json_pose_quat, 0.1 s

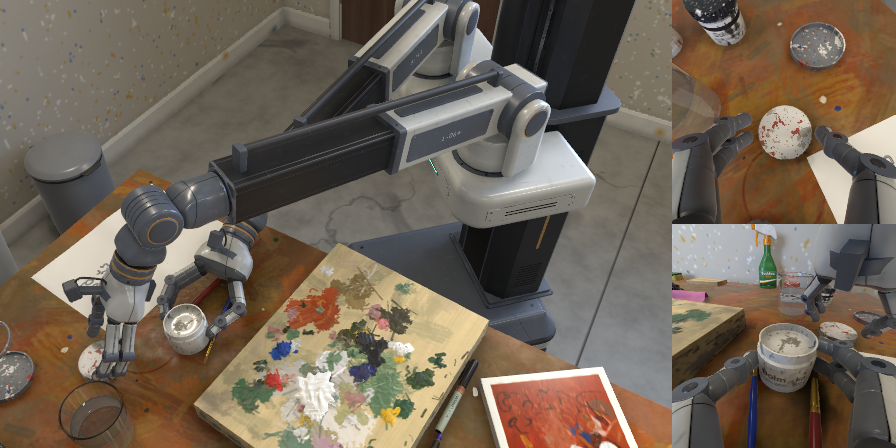R 674 453 31, 59 77 -25, 81 -58 10, 55, tips 0 -33 141, 12 40 145, -12 37 143. L 810 468 34, 51 20 -84, 24 -97 -9, 69, tips 0 43 145, 12 -43 147, -12 -43 147. Camera 586 1023 836, -16 -65 -74, -97 25 -1
{"right": {"position": [0.674, 0.453, 0.031], "rotation": [0.242, -0.689, -0.388, -0.562], "gripper": 0.055, "thumb": [0.000, -0.033, 0.141], "index": [0.012, 0.040, 0.145], "middle": [-0.012, 0.037, 0.143]}, "left": {"position": [0.810, 0.468, 0.034], "rotation": [0.076, -0.953, -0.105, -0.275], "gripper": 0.069, "thumb": [0.000, 0.043, 0.145], "index": [0.012, -0.043, 0.147], "middle": [-0.012, -0.043, 0.147]}}

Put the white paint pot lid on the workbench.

{"right": {"position": [0.675, 0.453, 0.031], "rotation": [0.242, -0.690, -0.388, -0.562], "gripper": 0.040, "thumb": [0.000, -0.014, 0.134], "index": [0.012, 0.018, 0.139], "middle": [-0.012, 0.018, 0.137]}, "left": {"position": [0.806, 0.467, 0.056], "gripper": 0.074, "thumb": [0.000, 0.046, 0.145], "index": [0.012, -0.045, 0.147], "middle": [-0.012, -0.045, 0.147]}}
